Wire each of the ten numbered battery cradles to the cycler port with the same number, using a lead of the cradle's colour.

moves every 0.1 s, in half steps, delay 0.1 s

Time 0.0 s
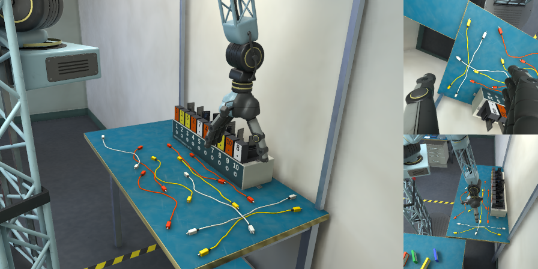C522 R525601482500600500422500562152t500408676i530590678m500590678r470590678e485424467

hold
Ri500503499r500503499
Ri500513494r500513494
Ri500520490r500520490
Ri500528482r500528482
Ri500522485r500522485
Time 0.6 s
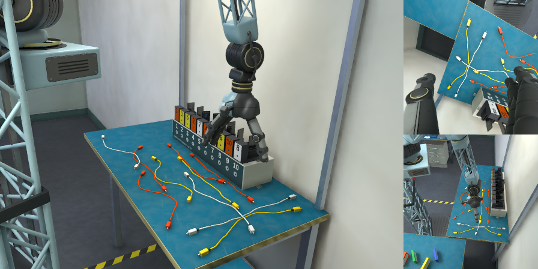C522 R525601482500600500422500562152t500408676i530605672m500590678r470605672e485424467

Ri500515489r500515489
Ri500508494r500508494
hold
hold
R493498510
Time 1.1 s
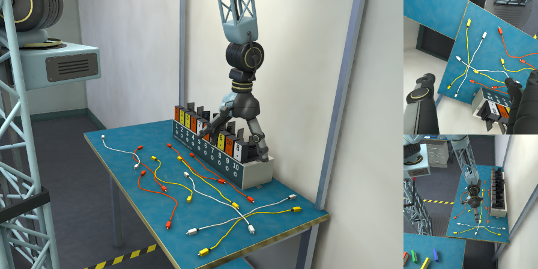C522 R525601482500600500422500562152t500407676i530624658m500590678r470624658e485424467

R485498524499502502500
R473496540499506502500
R463494553497506500500
R455492567496508502500
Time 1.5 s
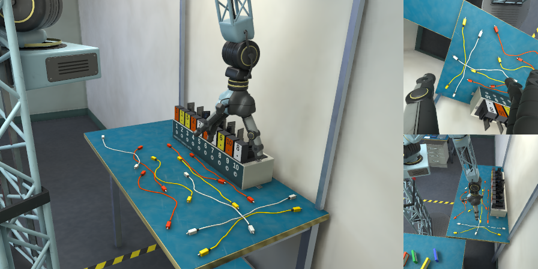C522 R521600488499600500423500564152t500407676i530624658m500590678r470624658e484423471

R446492579496508502500
R443490587496510505500
R440490590496510505500
R439490589496510505500
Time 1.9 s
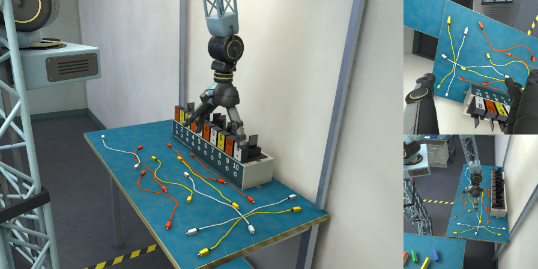C522 R509598506497600497428500570152t500407676i530623658m500590678r470623658e478419490

R437492591496510505500
R438490593498510503500
R438490593498510503500
R439490592496510505500e457494575
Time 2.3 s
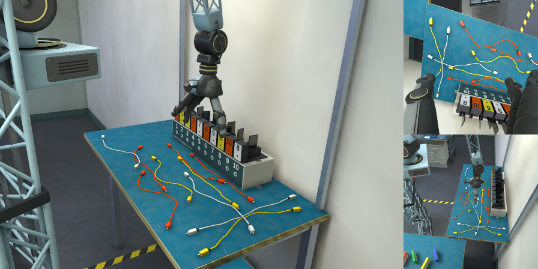C522 R497597523495600495433500574152t500407676i530623658m500590678r470623658e472418503

R439490592496510505500e457496571
R439490592496510505500e458498563
R439490589496510505500
R439490589499510504500
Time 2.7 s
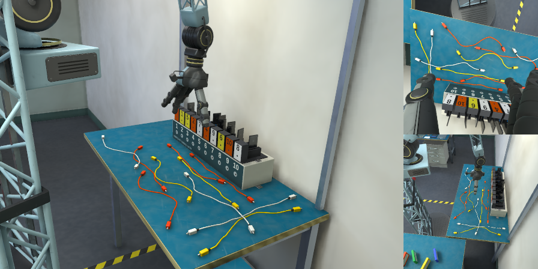C522 R484595542491599493439501579152t500407676i530623658m500590678r470623658e463417517

R439490592499510504500
R440492590498510503500
R443492587496508505500
R448492576499508504500
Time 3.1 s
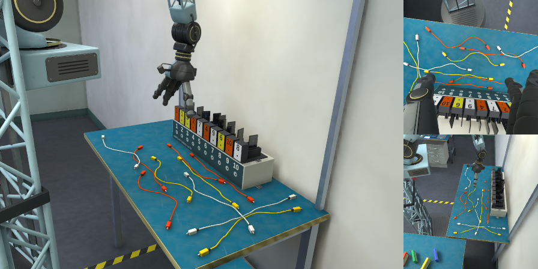C522 R470593562488599491445501584152t500407676i530623658m500590678r470623658e452418531

R457492565499508504500
R466494549499506504500
R473496542500504503500
R482498527
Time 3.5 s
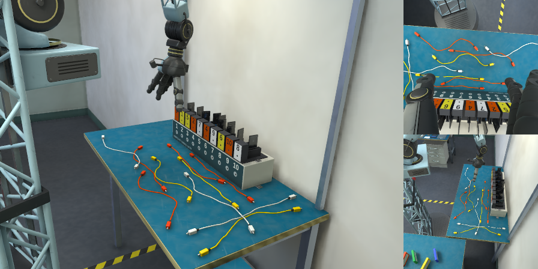C522 R463591574485599491449500586152t500407676i530623658m500590678r470623658e448419536

R492498511
R499498502500500500500
hold
hold
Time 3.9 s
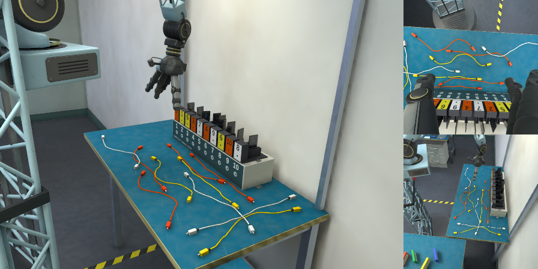C522 R462591575485599491449500586152t500407676i530623658m500590678r470623658e448419537

R501504506501500498500t500504500m500496500
R499510514502500497500t500507500m500493500
R499518524504500495500t500510500m500490500
R498524529504500495500t500511499m500490499
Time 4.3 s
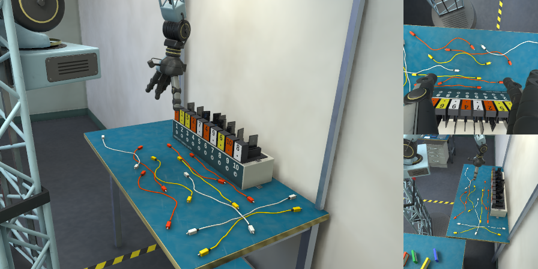C522 R462592577487599492449500586149t500413676i530623658m500585679r470623658e447419538

R498528529505498494500t500510499m500490499
R500528527505498494500t500508500m500490500
R498528526505500494500t500506500m500489500
R498528526505500494500t500506500m500489500
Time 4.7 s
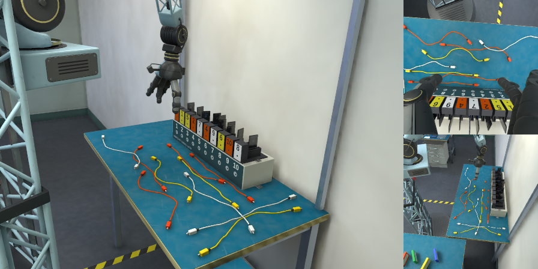C522 R462598583490599495449500586125t500424676i530623658m500572678r470623658e446423543

R500528527505500494500t500507500m500488500
R498526529505498494500t500507500m500489500
R498528529505498494500t500508499m500488500
R500528527505498494500t500508500m500488500
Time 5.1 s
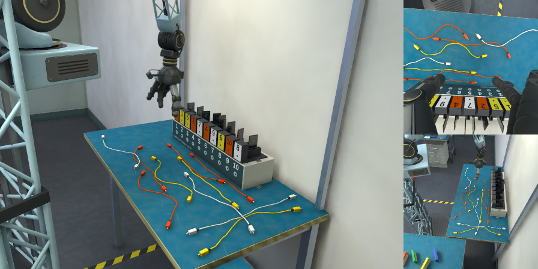C522 R461605590495600498448499585102t500432676i530623658m500557678r470623658e444429550

R498528526505500494500t500509499m500488497
R498528526504500495500t500509500m500488492
R497528528504498495500t500510500m500488487
R500528527505498494500t500510500m500489485
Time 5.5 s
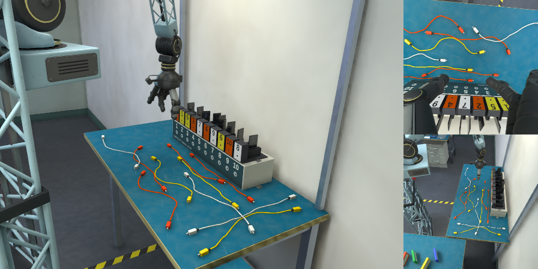C522 R461610595498600500448499585079t500440676i530623658m500543673r470623658e442433554

R501526528505500494500t500510500m500490489
R500528527504500495500t500510497m500490495
R498530526504500495500t500510491m500497498
R498528529505498494500t500511487m500496500
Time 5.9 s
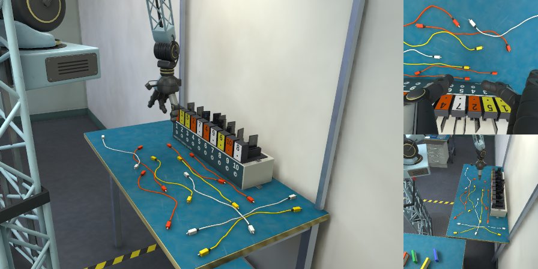C522 R461616601502600503447499585055t500451675i530623658m500530660r470623658e440438560

R497528528505498494500t500511485m500497500
R500526527t500510489
R500528527505500496500t500509494
R500528527505500496500t500507498m500499500
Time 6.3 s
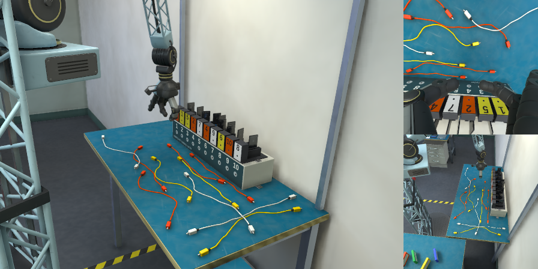C522 R461622606505600505447498585038t500465659i530623658m500527660r470623658e437444565

R498528529504498495500t500497504m500498500
R498528529504498495500t500499502i500499501m500492497r500499501
R498528529505500494500t500503500i500501499m500499500r500501499
R501528526505500494500m500501500
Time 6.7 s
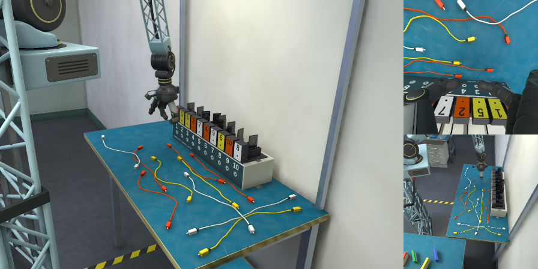C522 R461627612508599508446498584033t500467660i530623659m500523659r470623659e434450569

R498528526505498494500
R498528526504498495500i500502498r500502498
R497528528504500495500
R500528527504500495500
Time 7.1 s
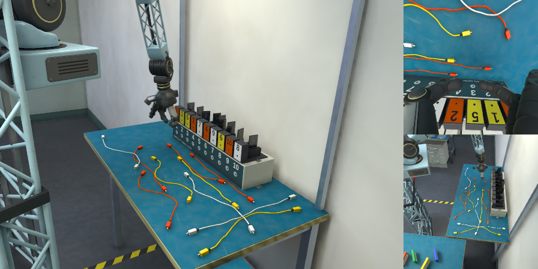C522 R461633618511599510445498584030t500471658i530623659m500525660r470623659e430456574

R500528527505498494500i500503497r500503497
R498528529506498495500
R498528529506500495500
R500528527505500494500
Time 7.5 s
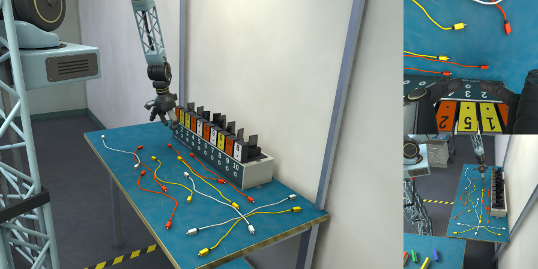C522 R460639624515598514445497583030t500472658i530622659m500525660r470622659e426463578

R498528526505498494500
R497528528505498494500
R500528527505498494500
R500528527505500494500
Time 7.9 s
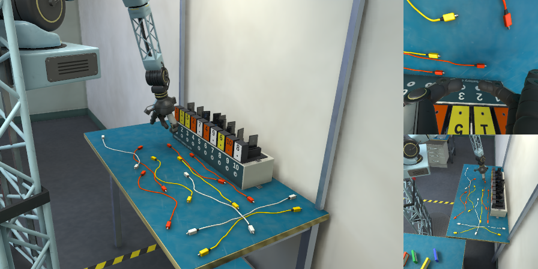C522 R460645630519597517444497583030t500472658i530622659m500525660r470622659e421470582

R500528527505500494500
R497528528506498495500
R500530527506498495500
R499530524504498495500
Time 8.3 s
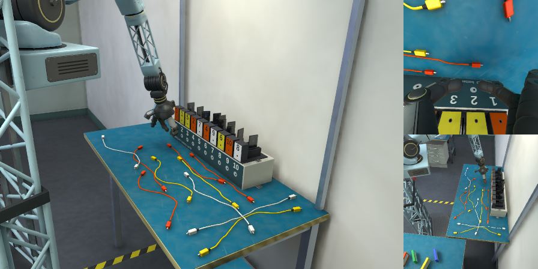C522 R460651635522595520443496582030t500472658i530622659m500525660r470622659e416478585

R498532523504500495500
R499532522504500495500
R499534514504498495500
R501534508
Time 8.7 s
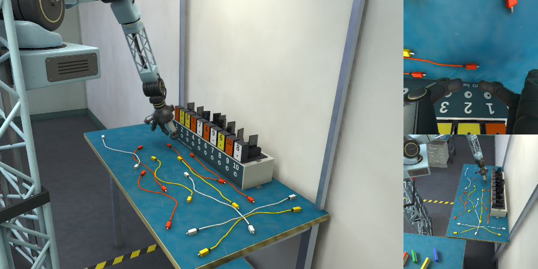C522 R460658640525594522443496582030t500472658i530622659m500525660r470622659e412486587

R500526503
hold
R500502500
hold
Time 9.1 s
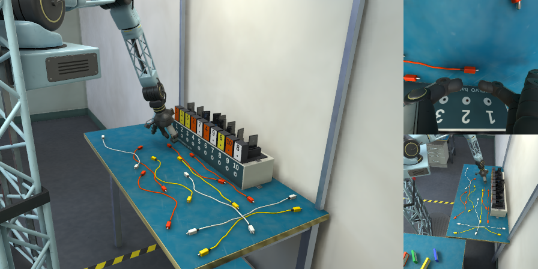C522 R460662641526594523443496582030t500472658i530622659m500525660r470622659e411492588

hold
R498508499500502500500
R496522495500506500500i500502498r500502498
R496532495500506500500t500504500m500497501
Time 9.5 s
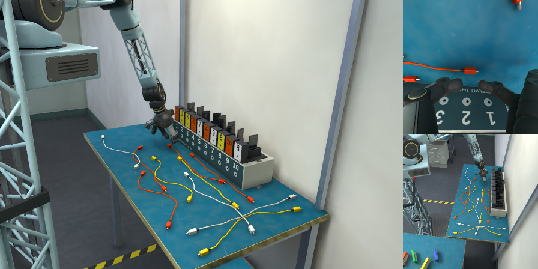C522 R460664641526594522444496583030t500472658i530622659m500525660r470622659e410494588

R497534498t500505500m500495501
R498524499500502500500t500505500i500503497m500495500r500503497
R501510498t500504500m500494500
Rm500494500
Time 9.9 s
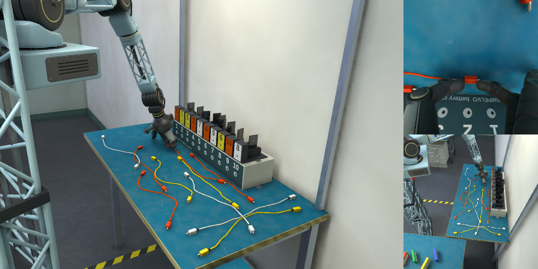C522 R459669640527594522446496584021t500476657i530621660m500521660r470621660e409498589

Rm500499500
R500504500t500499500i500503497m500497498r500503497
Rt500501498i500501499m500494496r500501499
Rt500502498i500496503m500491495r500496503
Ri500493505m500492496r500493505
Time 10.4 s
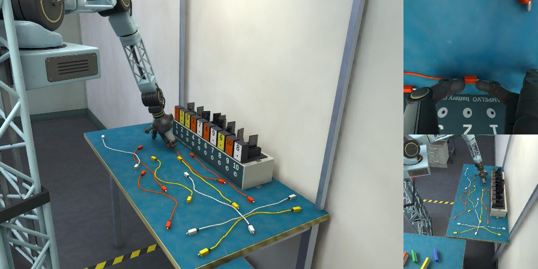C522 R459669640527594522446496584020t500476657i530620661m500520660r470620661e409498589

Rt500504499i500493506m500491496r500493506
R500494497i500495503r500496503
R498482496i500496503r500498501
R488470493502498501500i500495503
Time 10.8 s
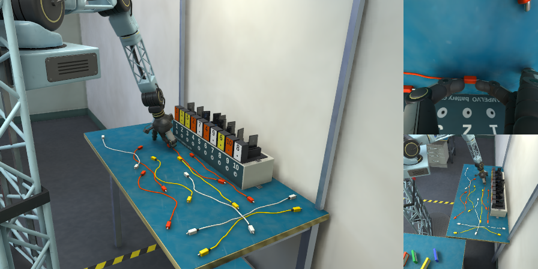C522 R459668640526594522446496584020t500476657i530612667m500519660r470610669e409498589

R472464491505498504500i500494504r500498501
R452468484506498505500i500497502m500493497r500496503
R434476478506496505500i500496502r500494503
R422490474506494505500r500496502e480470500
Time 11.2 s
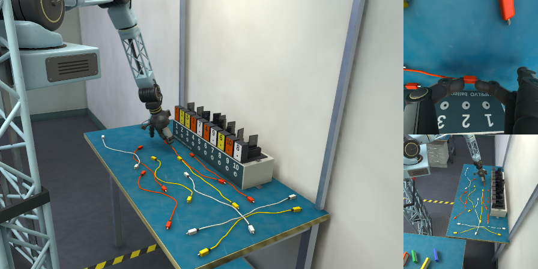C522 R454662639524594525445492583020t500475658i530606671m500518660r470608670e408490588

R425506474506494505500i500498501r500499500e484488501
R437522478506496505500i500496502r500497501e490508503
R452530484506498505500i500496502r500495502
R470532490
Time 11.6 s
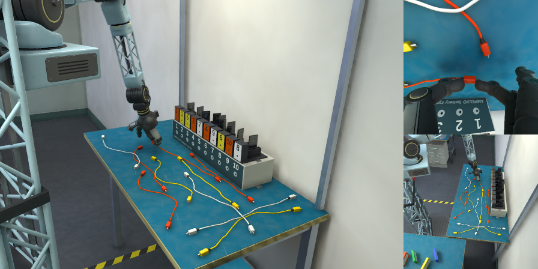C522 R439663634521593530442487580020t500475658i530603673m500518660r470603672e404487589

R486530492i500497501r500495502
R497520500502498501500i500497501r500495502
R500510500
Ri500496501
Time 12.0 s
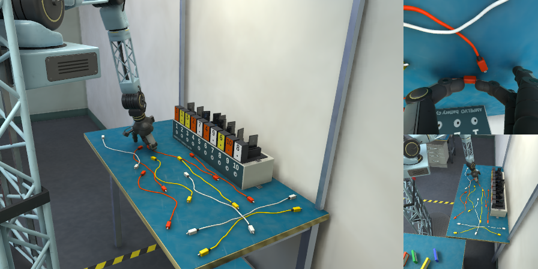C522 R435668633519593532442484580020t500476657i530598675m500519660r470597675e404491589

hold
Ri500498501
Rt500502499i500501500m500496498
R500504500t500499500i500502499m500499500
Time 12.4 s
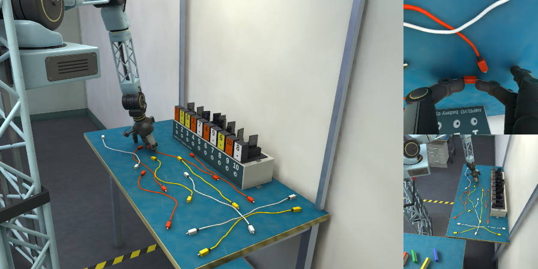C522 R435668632519593532441484579020t500476657i530594676m500519661r470594676e405491589

Rm500501500
R500502500
R501492498t500498501i500501500m500502500
R501476498t500497501m500502500
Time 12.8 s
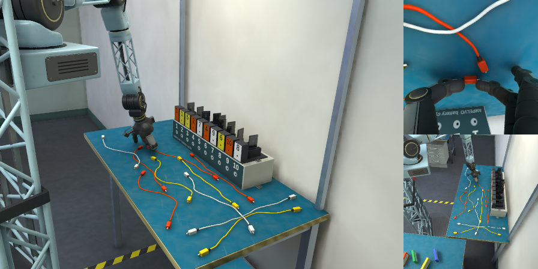C522 R435669633519593532441484579021t500476656i530596675m500520661r470594676e405492589

R501464498498490499500t500496501i500504499m500504500r500504498
R501464498498476499500t500498501i500514492m500504500r500515492
R504474498497466500500i500518489m500503499r500517491
R505488496497462500500t500502501i500522485m500499499r500523486
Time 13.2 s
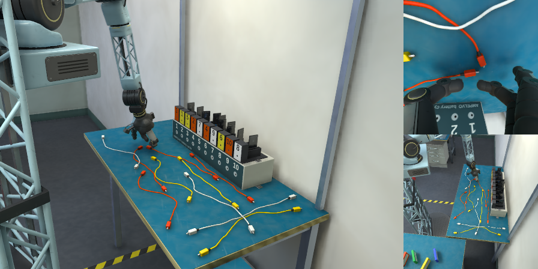C522 R435663632517593533435485575027t500473657i530601673m500523661r470599674e407486588

R504492498498462499500t500506500i500517487m500494499r500519486
R501496498498460499500t500506500m500495500r500513490
R502496497497460500500t500505500m500495500
R505496496497460500500t500503500m500497500
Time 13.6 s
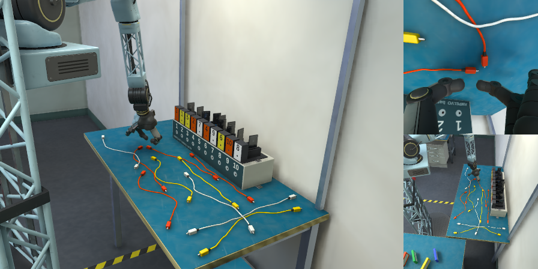C522 R435661632509593535417487555020t500477658i530623658m500520660r470621660e418483586

R506496495498462499500t500503500
R502496497498462499500t500499499i500499501m500498499
R502496497498462499500t500501499i500496504m500494498r500497502
R505494496499460502500t500499500i500501500m500500501r500500499
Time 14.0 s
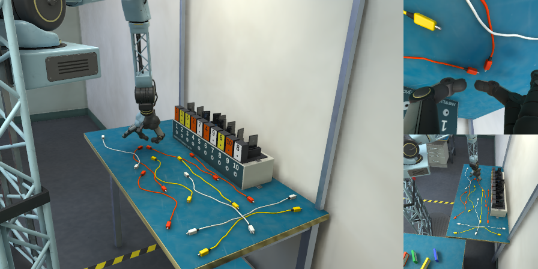C522 R436660631499594535404489527015t500479657i530624657m500517660r470625657e432482581

R505494496499460502500t500501500i500499501m500498500r500499500
R505494496498462499500i500501499m500502501r500503498
R501496496498462499500i500501499
R501498496498460499500t500501500i500504496
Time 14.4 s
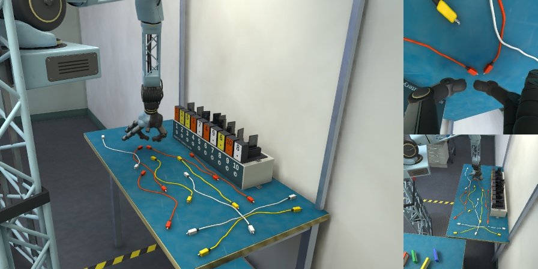C522 R437659630491594532400490499013t500480657i530621660m500516660r470625657e447483574

R505496496500460500500m500501500
R505496496500462500500
R502496497500462500500i500504496
R502498497500462500500e587544433
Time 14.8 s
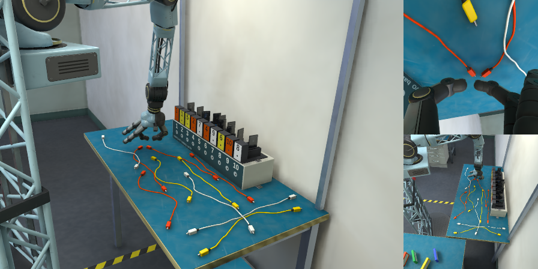C522 R437658630484595528404492472013t500480657i530622660m500517660r470625657e465489562

R504500498501462498500e578552436
R501506498501462498500e566560442
R503516500501470498500
R501528498500484500500
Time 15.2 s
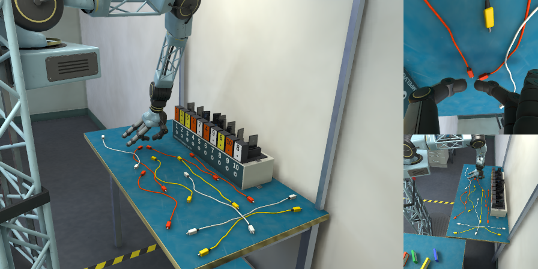C522 R438658629479595523414493449013t500480657i530622660m500517660r470625657e476496553

R498526499500494500500
hold
R500502500
hold
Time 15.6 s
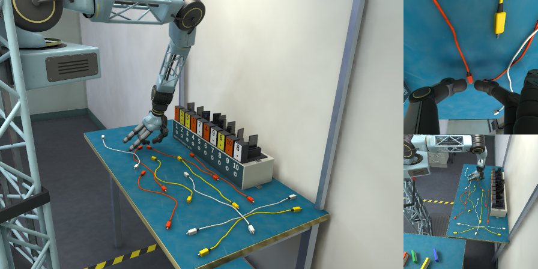C522 R438663629477595521418493443013t500480657i530622660m500517660r470625657e479503551

hold
R499502502502496504500
R500506503506488512500
R503512502510482517500
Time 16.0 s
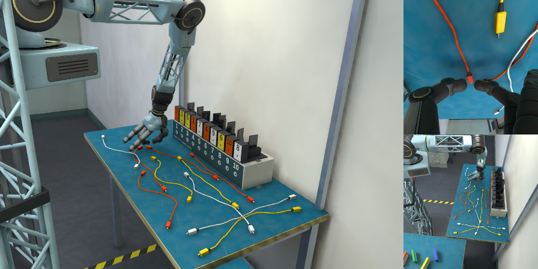C522 R437663629476595522419493442013t500480657i530622660m500517660r470625657e480504550

R503514502510478520500
R500514507512476521500
R500516507512476521500
R501518506508480519500
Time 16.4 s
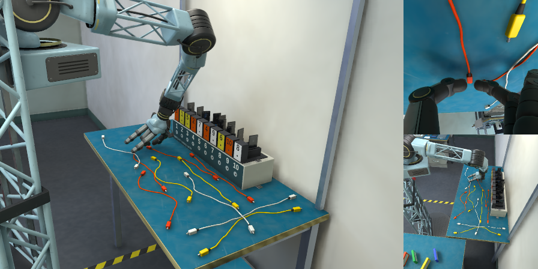C522 R438665630461589523430487430013t500480657i530622660m500517660r470625657e490525533

R500522503506488512500
R499518502504494505500
hold
hold
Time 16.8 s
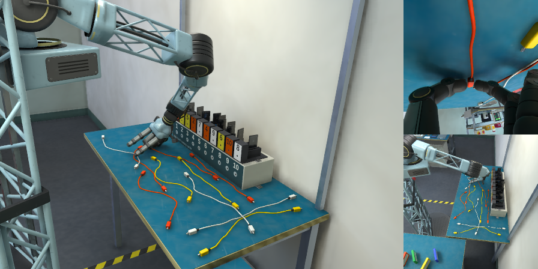C522 R438669631451584522439484423013t500480657i530622660m500517660r470625657e490540525

hold
hold
R500502500
R500506500
R500508500
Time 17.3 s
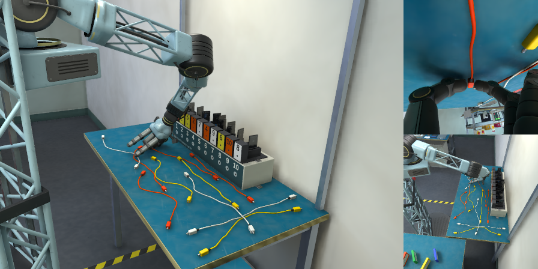C522 R438669631451584522439485423013t500480657i530622660m500517660r470625657e490540525

R500508500
R500506500
R500500500t500500501
hold
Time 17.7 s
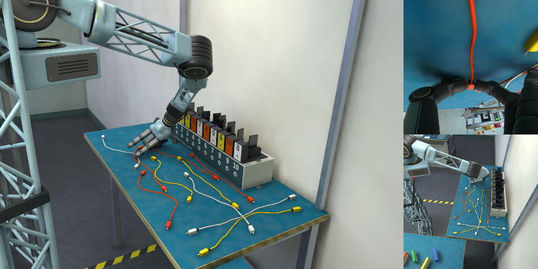C522 R438670630451584522439485423013t500481657i530622660m500517660r470625657e490541525

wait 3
Rm500499501
Rt500502500i500503497m500500501
R501500498499500502500t500505500
R502500497
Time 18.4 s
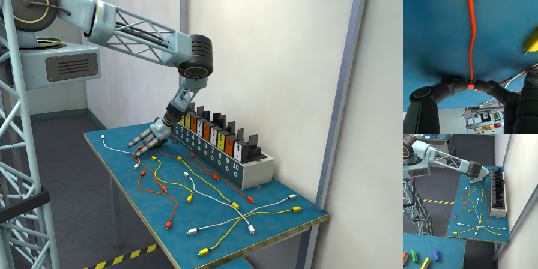C522 R438670630451584522439485423013t500481658i530621660m500517661r470625657e490541525

Rt500504500m500500499
Rt500500499m500496498
Rt500503498i500501499m500490495r500496503
Rt500504497i500496503m500487494r500493506
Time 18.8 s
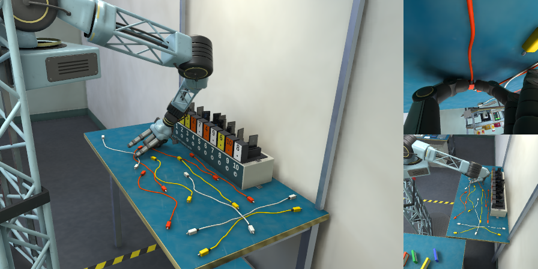C522 R438670630451584522439484423010t500484658i530621661m500517660r470625657e490541525

R502500501t500505497i500493506m500489495r500493506
Rt500506497i500492506m500489495r500492506
Rt500507496i500494504r500492506
Rt500508495m500487493r500492506
